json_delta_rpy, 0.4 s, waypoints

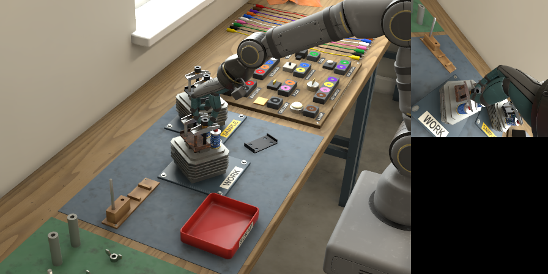R 519 25 155, -1 -1 -100, 100 9 -1, 4, tips 13 28 104, 13 52 105, 6 37 54. Base. Camera 9 1082 887, 36 -75 -55, -90 -44 2

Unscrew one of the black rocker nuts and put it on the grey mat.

{"arm": {"position": {"x": 0.5, "y": -0.4, "z": 0.8}, "rotation": {"roll": 0.3, "pitch": -0.2, "yaw": 48.9}, "grip": 0.00, "thumb": {"thumb_x": 1.1, "thumb_y": 16.7, "thumb_z": -6.2}, "index": {"index_x": 1.6, "index_y": -15.5, "index_z": -5.9}, "middle": {"middle_x": 0.0, "middle_y": 0.0, "middle_z": -0.5}}, "base": {"forward": -0.1, "left": -0.1, "turn_left": 0.0}}
